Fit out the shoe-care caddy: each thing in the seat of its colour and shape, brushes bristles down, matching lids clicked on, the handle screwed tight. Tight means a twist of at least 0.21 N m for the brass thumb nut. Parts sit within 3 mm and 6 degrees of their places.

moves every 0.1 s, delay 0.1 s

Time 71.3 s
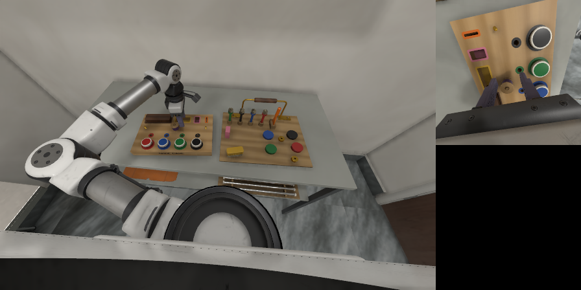C556 R459629363500600502507502400047e417577282 E504556

R554501473499497500500
R554501473499497500500e505502512
R554501473500497499500
R553501473500497499500
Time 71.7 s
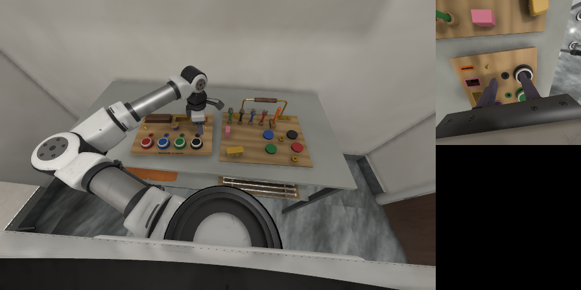C556 R481629352499600501511501401047e418576285 E504556

R553500473500497500500
R553501473499498500500
R552503474
R547507476
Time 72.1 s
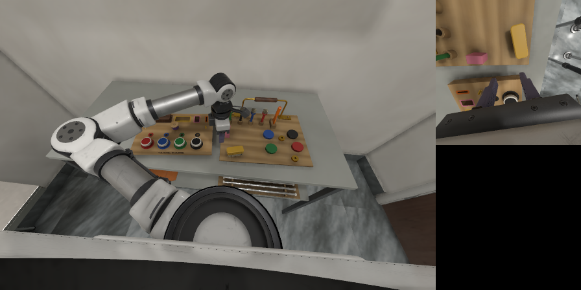C556 R504621346499600501513501401047e424567300 E504556

R540512479e519506526
R525515487e513509517
R511516494e507509508
R502511499e500507501
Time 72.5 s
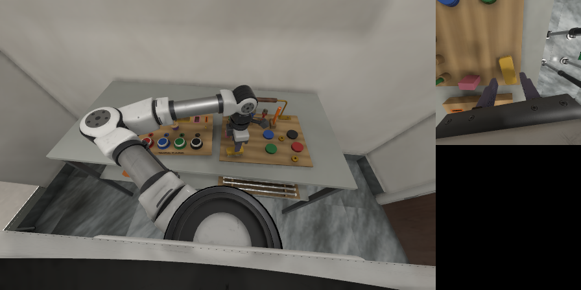C556 R517634334500600501514501401047e431576305 E504556

hold
R500501500500499500500
hold
hold
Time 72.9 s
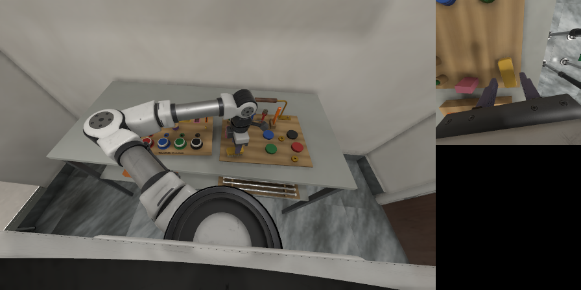C556 R517636334500600501515501401047e431578306 E504556

hold
R500506501
R500512501
R500517500500499500500
R500518500
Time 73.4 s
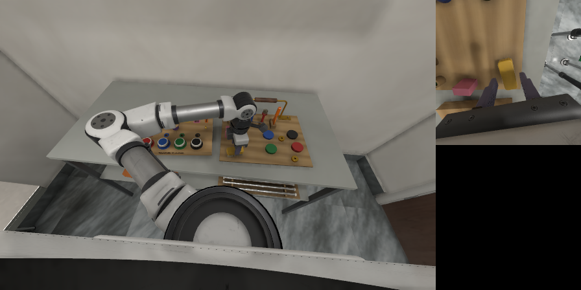C556 R517639334500600501515501401047e431579306 E504556

R500516500
R500511500
R500505500
R500502500
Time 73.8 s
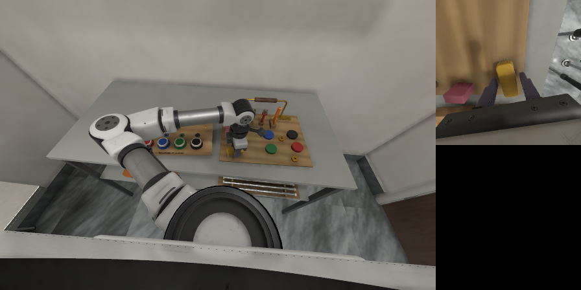C556 R517645334500600501516501401047e431582306 E504556

hold
hold
R500500500500500500479
hold
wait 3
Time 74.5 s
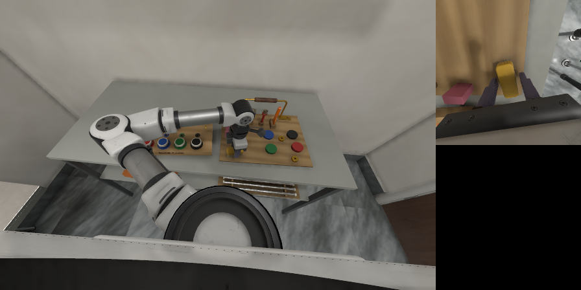C556 R517645334500600501516501401039e431582306 E504556

hold
hold
hold
R499491501
R496481504
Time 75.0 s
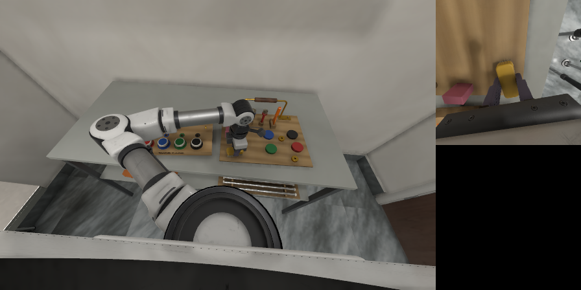C556 R517645334500600501516501401031e431582306 E504556

R486474510
R475474518
R465476526500502500500
R460480531500503500500
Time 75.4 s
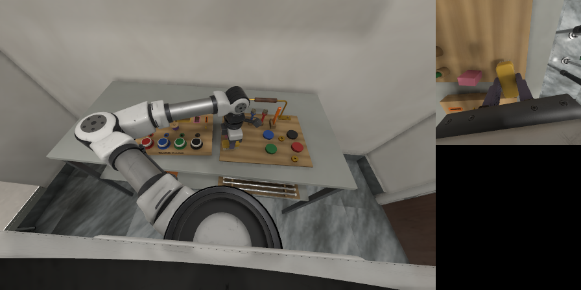C556 R510635339500600501516501401031e429577302 E504556

R456485533500504500500
R455488534501504500500e489499483
R455490534501504500500e492500487
R455490534500504500500e494499490
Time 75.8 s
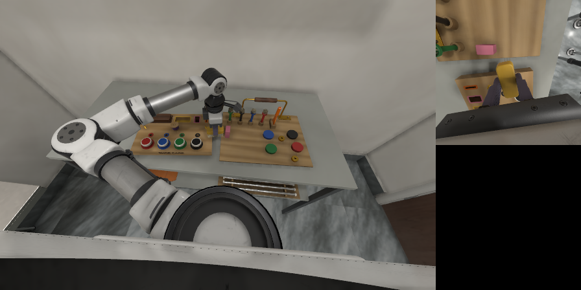C556 R492629353500600501510501401031e423575294 E504556

R454491534500504501500e497499495
R454492534500504501500e498500497
R454494535501504501500e500498500
R454497535501504500500
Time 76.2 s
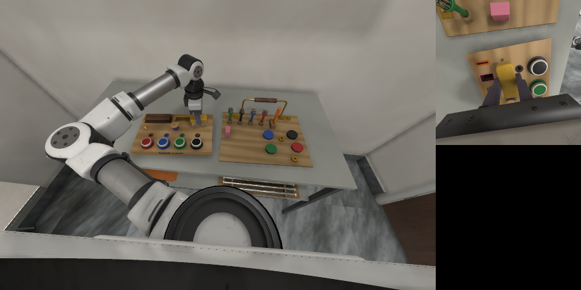C556 R473625366500600500504500400031e422575292 E504556

R456501534500503500500
R459506531500502501500
R466515525
R475521519
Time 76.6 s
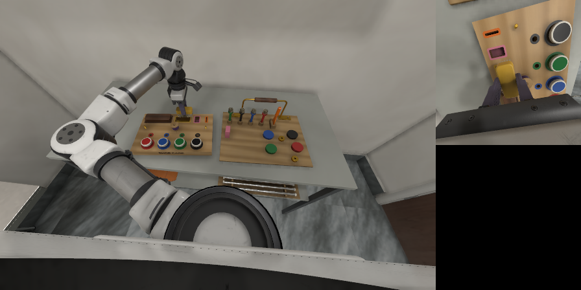C556 R456626379500600500501500400031e423575294 E504556

R487522511
R495519505
R500511501
R501505500
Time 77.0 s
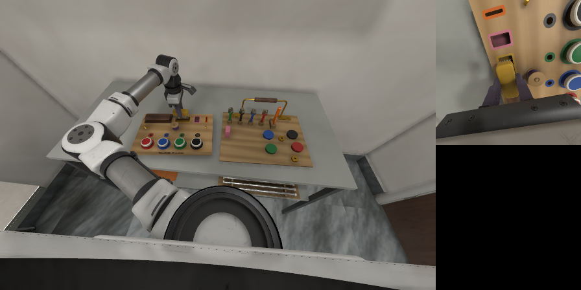C556 R451635383499600501501501400031e424578296 E504556

hold
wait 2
R500501499
R500503499500501499500
R500505499
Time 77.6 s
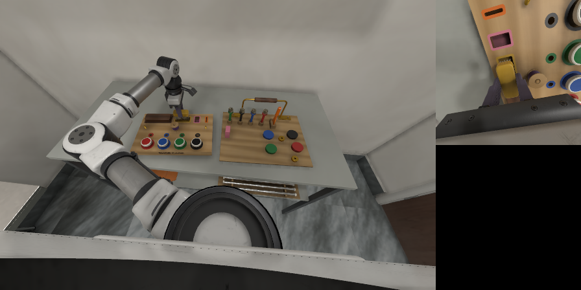C556 R451635383499600501501501400031e424579296 E504556

R500506500
R500506500
R500506500
R500506500
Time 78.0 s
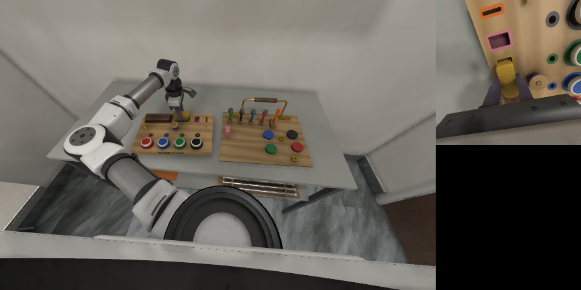C556 R451638383500600501500501400031e424580296 E504556

R500506500
R500506500
R500506500
R500506500
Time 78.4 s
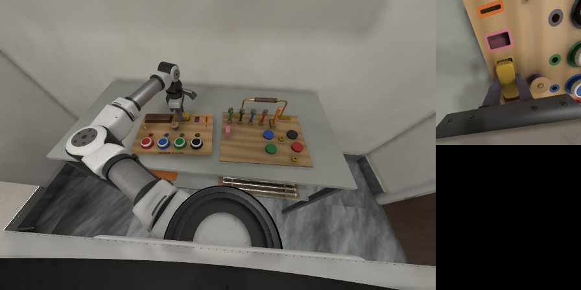C556 R451640383500600501500501400031e424582296 E504556

R500506500
R500506500
R500506500
R500505500
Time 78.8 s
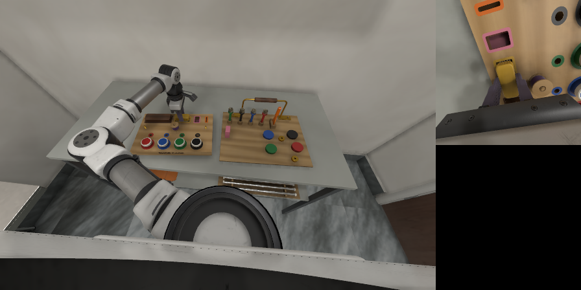C556 R451643383500600501500501400031e424583296 E504556

hold
hold
R500501500500500500510
R500501500500500500509
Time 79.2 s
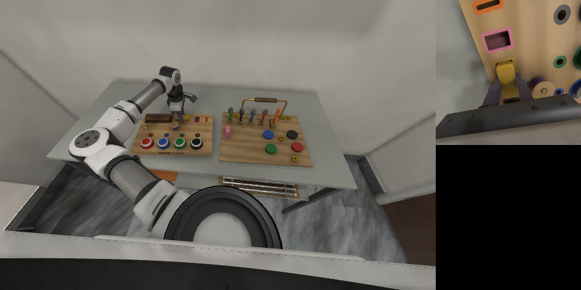C556 R451644383500600501500501400031e424583296 E504556

hold
R500500500
hold
hold
hold
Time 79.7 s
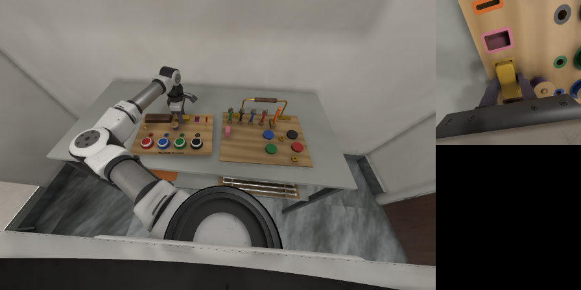C556 R451644383500600501500501400040e424584296 E504556

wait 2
R500490500
R501479500
R504466499
R507462497500501500497
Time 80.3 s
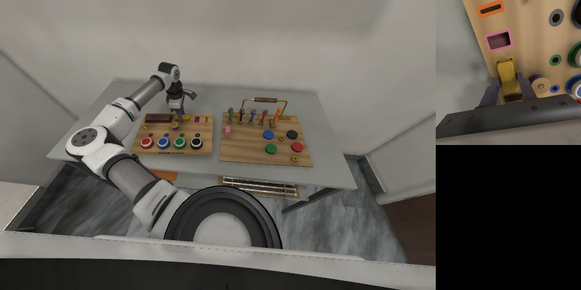C556 R451639383500600501500501400040e424582295 E504556

R513470496500507500500
R518483494500513500500
R521494493500517500500
R521498492500519500500
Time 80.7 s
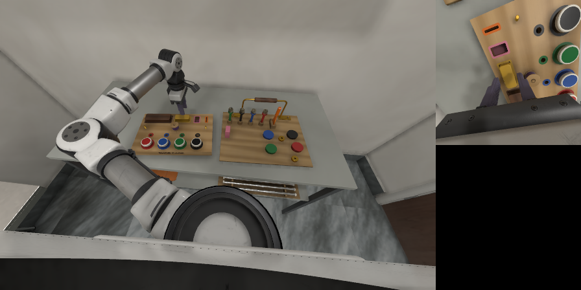C556 R457628381500600501488501401037e424576296 E504556

R521501492499520500500
R521501493499520500500
R521501493500520500500
R520500493500520500500
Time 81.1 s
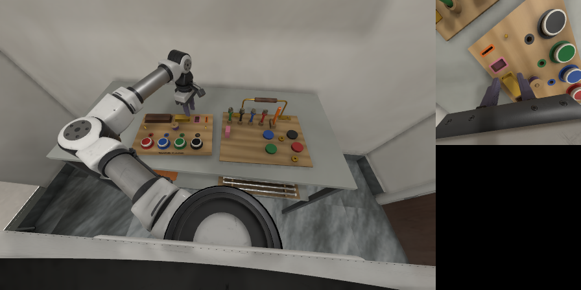C556 R465628378500600501461500408037e425575296 E504556

R520500493500520500500
R521501493500520500500
R521501493500520500500
R521500493500520500500e504505506
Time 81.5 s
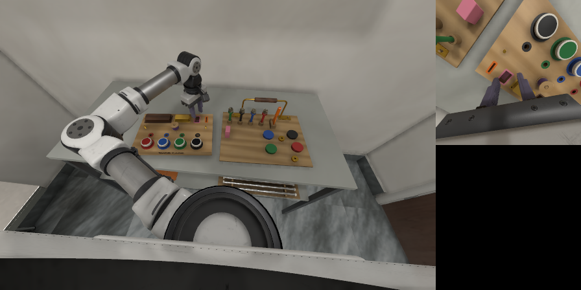C556 R474628375500600501437501423037e425575298 E504556

R520500493500520500500
R520501493500520500500
R521501493499520500500
R521500492499520500500
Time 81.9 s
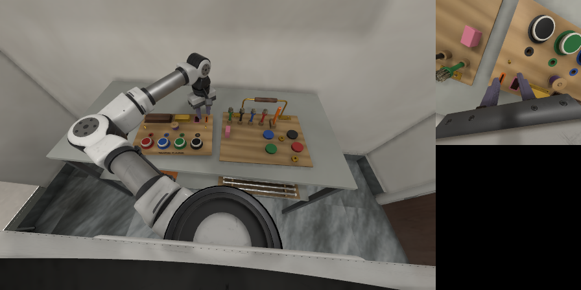C556 R482628372500600501417500444037e427577300 E504556

R521500492500520500500
R520500493500520500500
R521501493500520500500
R520501493500519500500
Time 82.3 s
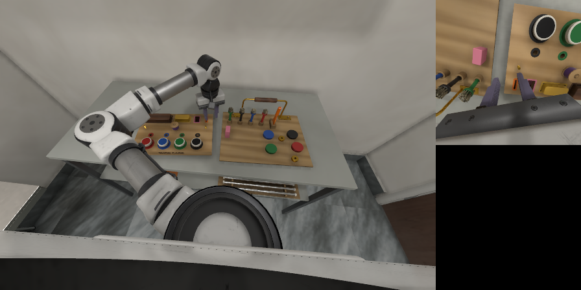C556 R491628369499600501405500469037e429576303 E504556

R521501493500519499500
R521500493500520499500
R521501493500520500500
R521502493500519500500
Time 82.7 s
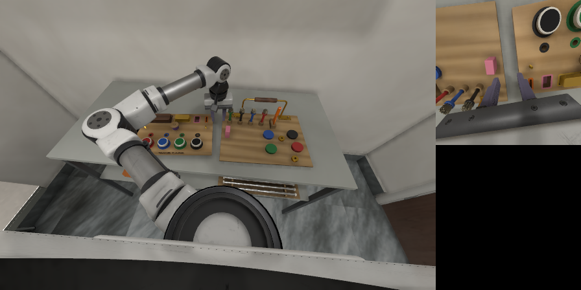C556 R499629367500600501400500497037e431577305 E504556

R523505492500513500500
R524509491500507500500
R518512493
R509513497
